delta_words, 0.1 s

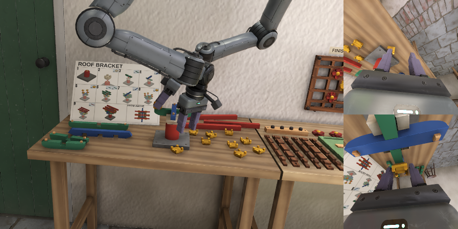R -31 345 1161, -53 85 2, -4 0 -100, 45. L 77 366 966, -13 98 16, -78 0 -63, 46. Base. Camera 508, 2 32 95, 100 -7 0

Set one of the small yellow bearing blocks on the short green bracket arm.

R right 0 open 7 B500500500
